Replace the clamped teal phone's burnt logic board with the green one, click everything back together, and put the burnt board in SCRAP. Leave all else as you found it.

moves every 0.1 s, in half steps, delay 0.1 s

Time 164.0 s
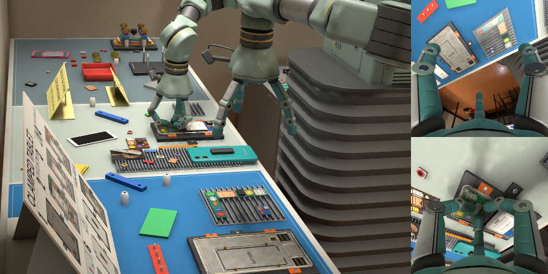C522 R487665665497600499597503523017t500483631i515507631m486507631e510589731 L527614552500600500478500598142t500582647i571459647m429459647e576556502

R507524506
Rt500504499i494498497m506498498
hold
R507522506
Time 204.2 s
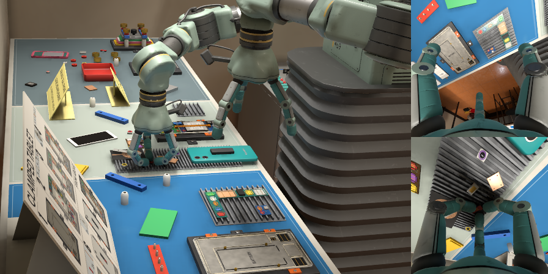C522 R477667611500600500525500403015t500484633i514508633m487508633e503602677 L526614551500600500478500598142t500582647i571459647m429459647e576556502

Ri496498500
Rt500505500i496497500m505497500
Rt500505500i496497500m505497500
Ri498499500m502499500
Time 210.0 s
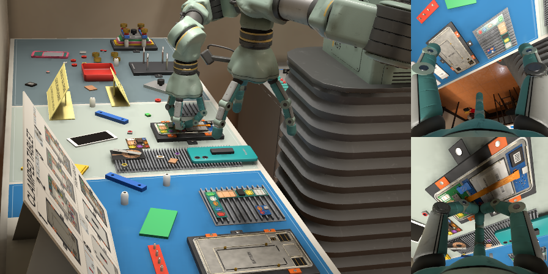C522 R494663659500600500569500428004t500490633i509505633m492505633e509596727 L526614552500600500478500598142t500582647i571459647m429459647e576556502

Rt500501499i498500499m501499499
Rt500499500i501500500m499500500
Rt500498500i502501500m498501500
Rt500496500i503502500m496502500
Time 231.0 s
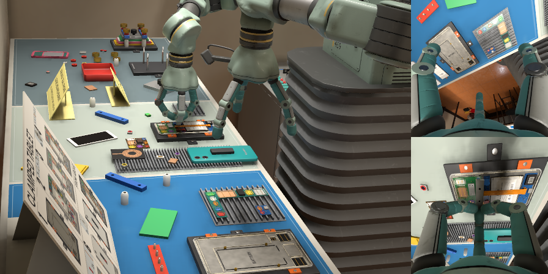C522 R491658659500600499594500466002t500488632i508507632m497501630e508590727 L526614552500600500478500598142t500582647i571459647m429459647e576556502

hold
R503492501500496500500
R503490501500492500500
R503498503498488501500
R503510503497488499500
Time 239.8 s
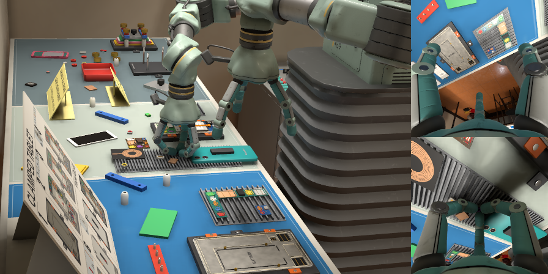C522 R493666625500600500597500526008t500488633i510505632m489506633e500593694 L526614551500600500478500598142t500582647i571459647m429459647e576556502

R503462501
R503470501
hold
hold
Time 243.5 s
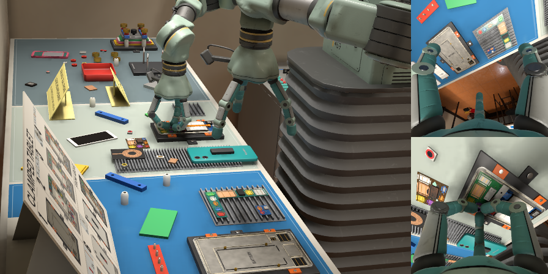C522 R488664657500600500597500524008t500488633i510505632m489506633e506588723 L526614552500600500478500598142t500582647i571459647m429459647e576556502

R500502500t500499500i499500500m501500500
R502500499t500498500i501501500m498501500
Rt500497500i503502500m497502500
Rt500497500m496502500
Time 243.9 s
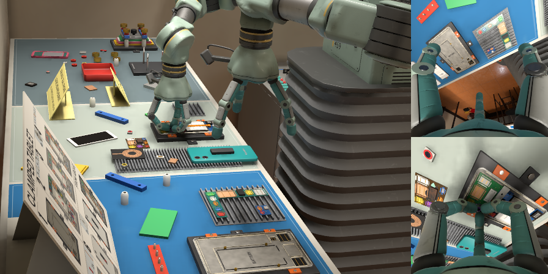C522 R487664658500600500597500523009t500487633i510506632m489506632e506588723 L526614552500600500478500598142t500582647i571459647m429459647e576556502

Ri503502500
Rm497501501
Rt500499500i503501501m497501501
R501494502i502501501
R501488502i502501501
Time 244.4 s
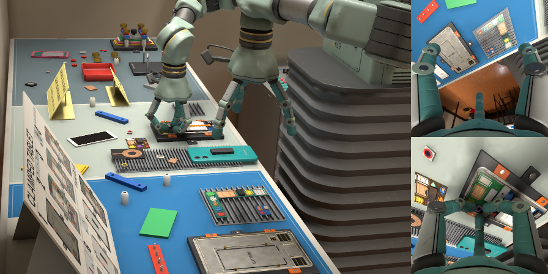C522 R488664657500600500597500524015t500484633i513507632m486508632e506589723 L526614552500600500478500598142t500582647i571459647m429459647e576556502

R498484501t500505500i497498501m503498501
Ri496498500
Rt500505500i495498500m505498500
Rt500504500i496498500m505497500
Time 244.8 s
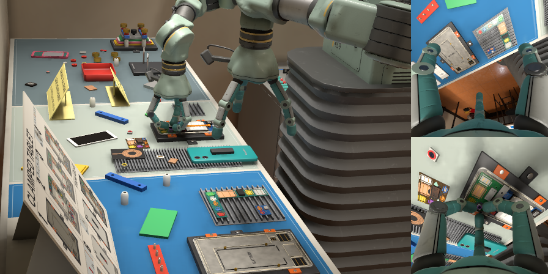C522 R487663657500600500597500524012t500487633i512507633m487507633e506587723 L526614552500600500478500598142t500582647i571459647m429459647e576556502

R503498501t500501499i497498498m503499498
Rt500501500i499499500m503499500
R503502501
R503506501
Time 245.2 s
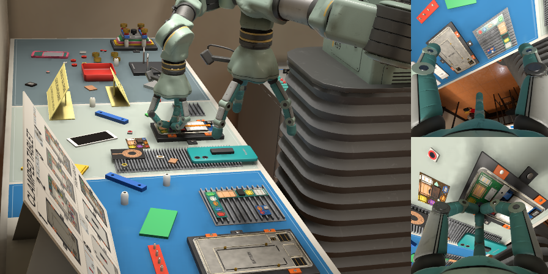C522 R487663657500600500597500524004t500490632i508505632m491505632e506587723 L526614552500600500478500598142t500582647i571459647m429459647e576556502

R503512503
R503512503
R504512505
R506516504t500500501
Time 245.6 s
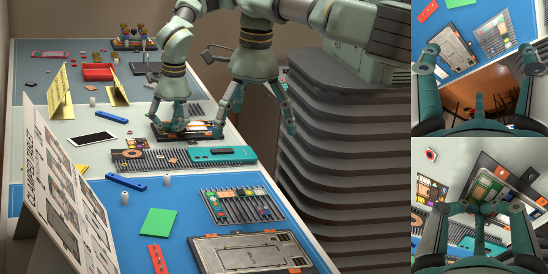C522 R487664657500600500597500524003t500491632i508505632m492505633e506588723 L526614552500600500478500598142t500582647i571459647m429459647e576556502

R506518504i500500501
Rm499500500
Rt500500501i498500500m502498499
Rt500502499i495498497m505497497
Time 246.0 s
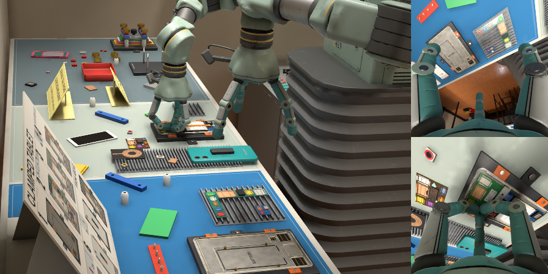C522 R487664658499600500597501523003t500491631i509504631m492505632e506589724 L527614552500600500478500598142t500582647i571459647m429459647e576556502

Rt500504498i492496495m508495495
Rt500504498
Rm508495495
R502512506
R502506504
R499492503
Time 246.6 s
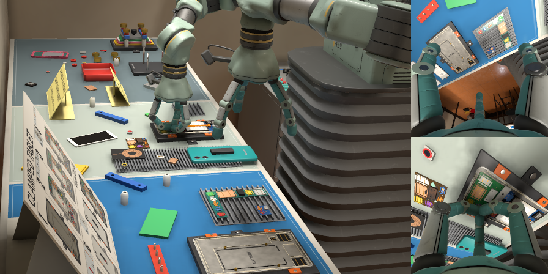C522 R488665657500600500597500524000t500492629i506503630m493504630e506589723 L526614551500600500478500598142t500582647i571459647m429459647e576556502

R498482501t500502500i495498497m506496496
R498472501t500498502i500501500m501499499
R499462498500496500500t500493503i506504502m495503501
R500456496500490500500t500492503i507505502m492504502
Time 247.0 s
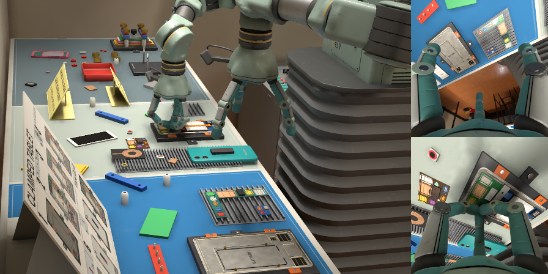C522 R487662657500600500597500524000t500492630i507504631m493504631e506588723 L526614552500600500478500598142t500582647i571459647m429459647e576556502

R493458483500484500500
R484466466500482500500m496502501
R475480443500480500500t500499500
R464488422500480500500i501500500
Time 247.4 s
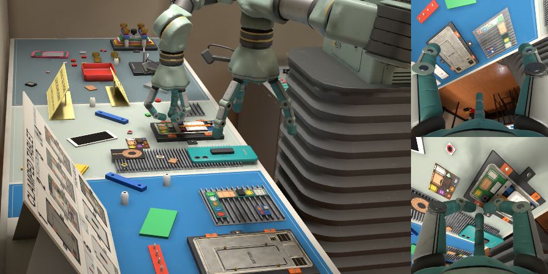C522 R485655653500600500594500533015t500485633i513508632m486508633e505583721 L526614552500600500478500598142t500582647i571459647m429459647e576556502

R457494405500480500500
R453496396498480501500
R452498392498480501500
R452498392499480503500
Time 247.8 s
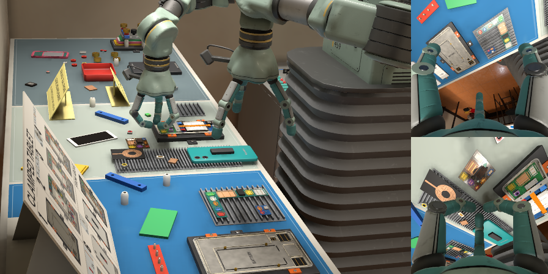C522 R477655636501600500589499545016t500484633i514508632m486508633e500582704 L526614551500600500478500598142t500582647i571459647m429459647e576556502

R453498394501480502500
R452496398501480502500
R459496409498480501500
R465496426498480501500
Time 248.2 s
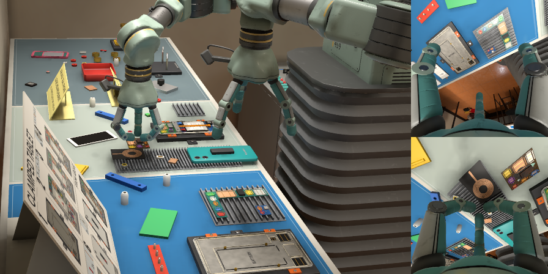C522 R468655617501600501583499556016t500484633i514508632m486508633e499582681 L526614551500600500478500598142t500582647i571459647m429459647e576556502

R474498448499480503500
R485498469499480503500
R494500485499484503500
R498504496498488501500
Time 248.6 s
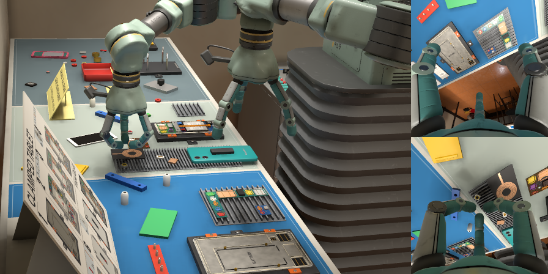C522 R463655607500600500575500566016t500484633i514508632m486508633e502583665 L526614551500600500478500598142t500582647i571459647m429459647e576556502

R501506502
hold
hold
hold
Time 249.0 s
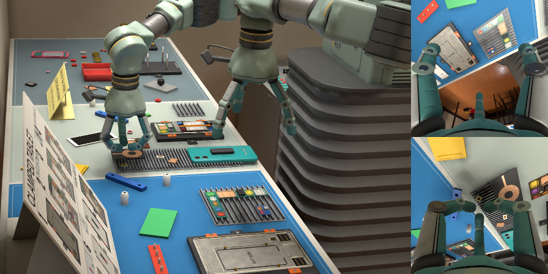C522 R462656606500600500573500569016t500484633i514508632m486508633e502584664 L526614551500600500478500598142t500582647i571459647m429459647e576556502

hold
hold
hold
R504498505
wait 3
R503514503500496500500
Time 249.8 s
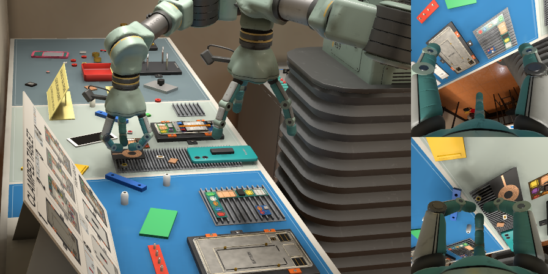C522 R463656607500600500573500569016t500484633i514508632m486508633e502584665 L526614551500600500478500598142t500582647i571459647m429459647e576556502

R503530503500494500500
R505544502
R505542502500496500500
R505534502
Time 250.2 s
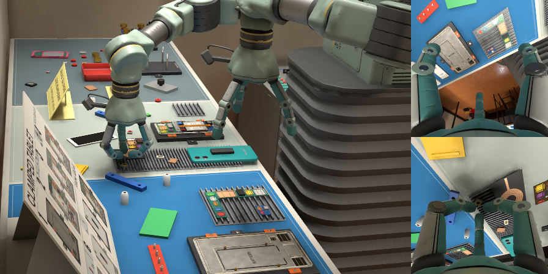C522 R463662607500600500571500570016t500484633i514508632m486508633e502587664 L526614551500600500478500598142t500582647i571459647m429459647e576556502

R503524503
hold
hold
hold
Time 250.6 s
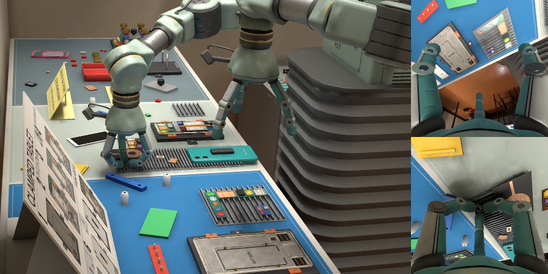C522 R463667607501600500570500571016t500484633i514508632m486508633e503590663 L526614551500600500478500598142t500582647i571459647m429459647e576556502

Rt500504500i497498500m504498500
Rt500502499i498499499m503499499
Rt500504498i495497497m505497497
Rt500501500i499500500m501500500
Rt500503499i496498498m504498498
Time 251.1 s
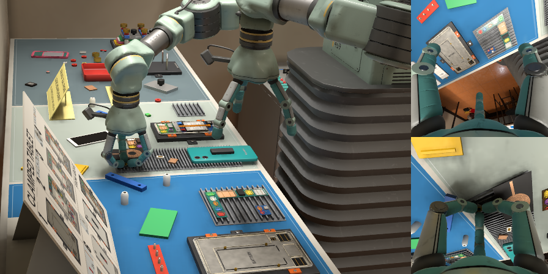C522 R463666606500600500570500571011t500487632i512507632m489507632e503590663 L526614551500600500478500598142t500582647i571459647m429459647e576556502

Rt500505497i493496496m507496495
Rt500506496i491495494m509495493
hold
hold
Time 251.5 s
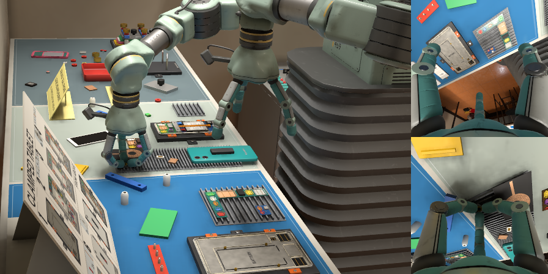C522 R463666606500600500570500571011t500487632i512507632m489507632e503590663 L526614551500600500478500598142t500582647i571459647m429459647e576556502

R502490504
R502482504
R503468503
R503462503
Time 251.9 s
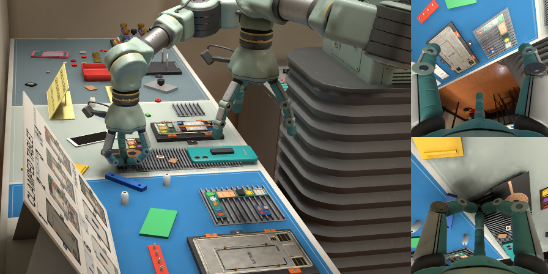C522 R463665607500600500570500571011t500487633i512507632m489507632e503589663 L526614551500600500478500598142t500582647i571459647m429459647e576556502

R503470503
hold
hold
R503496503
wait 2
R504492505500504500500
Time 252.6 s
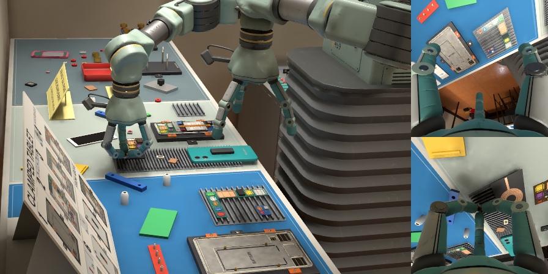C522 R463661607500600500570500571011t500487633i512507632m489507632e502586664 L526614551500600500478500598142t500582647i571459647m429459647e576556502

R506486509500510500500
R509484522501516502500
R515486537501520502500
R525492561500522500500
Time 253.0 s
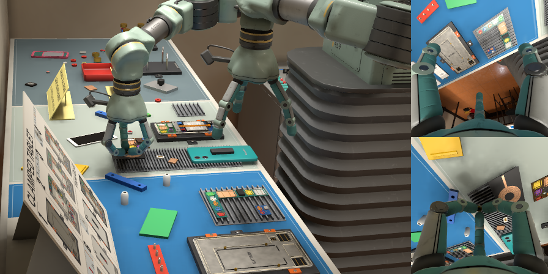C522 R464659608500600500574500568011t500487633i512507632m489507632e502585666 L526614551500600500478500598142t500582647i571459647m429459647e576556502

R533494582499522498500
R539498601499522498500
R542498610500522500500
R547498615500522500500
